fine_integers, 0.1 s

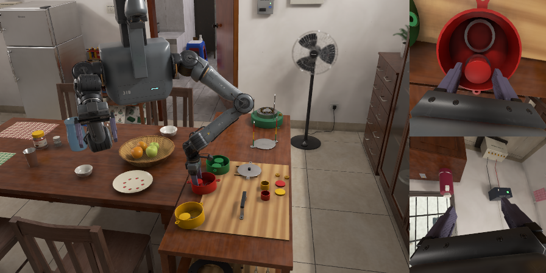R 674 -225 621, 78 0 -62, 0 100 0, 94. L 190 222 49, 6 10 -99, 86 -51 0, 64. Base. Camera 1742 -196 1144, -85 26 -46, 31 95 -3
67387,-22464,62107,-23,22420,-11,9400,19011,22238,4907,-26768,-15215,-1529,6405,0,0,0

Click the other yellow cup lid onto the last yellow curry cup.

67386,-22462,62106,-22,22420,-8,9400,18882,22018,7020,-26769,-15217,-1536,6405,-3,6,0
